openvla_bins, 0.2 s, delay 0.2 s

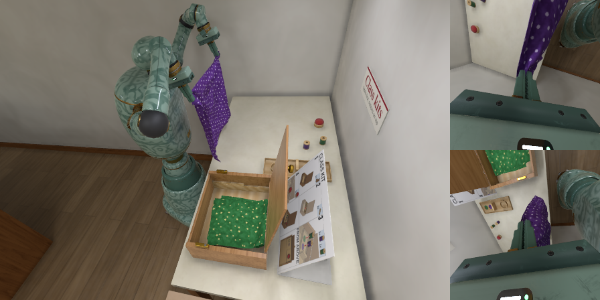R -140 -212 928, 42 68 60, -88 15 44, 2. L -47 -518 1218, 42 69 60, -88 15 44, 2. Base. Camera 959, -14 -70 -70

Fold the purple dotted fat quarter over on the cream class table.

128 128 128 128 128 128 1 128 128 128 128 128 128 0 128 128 128
